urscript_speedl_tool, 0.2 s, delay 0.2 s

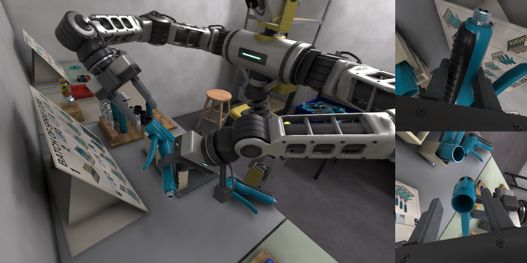R -117 236 429, 63 77 -13, 78 -62 11, 53. L -39 324 333, -71 65 27, -71 -64 -29, 31. Base. Camera 497, 5 56 83, 100 -8 0

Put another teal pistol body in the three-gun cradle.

speedl(in_tool([-0.004, -0.005, -0.012, -0.02, -0.08, 0.13]), a=5) # right
rq_move(133) # right
speedl(in_tool([0.005, 0.014, 0.017, 0.01, -0.01, 0.01]), a=5) # left
rq_move(214) # left
set_base([0.000, 0.000, 0.00])
